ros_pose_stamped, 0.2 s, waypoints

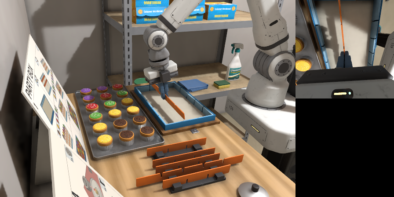R 468 -52 834, -21 -3 -98, -97 -10 21, 1. Base. Camera 760 723 1250, -25 -85 -46, -96 27 2
pose: {position: {x: 0.4677, y: -0.0518, z: 0.8343}, orientation: {x: 0.739, y: -0.665, z: -0.068, w: 0.081}}
gripper: {position: 0.0013}
base: {forward: 0.0000, left: 0.0000, turn_left: 0.000}

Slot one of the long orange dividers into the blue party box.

pose: {position: {x: 0.4679, y: -0.0532, z: 0.8281}, orientation: {x: 0.739, y: -0.665, z: -0.068, w: 0.081}}
gripper: {position: 0.0001}
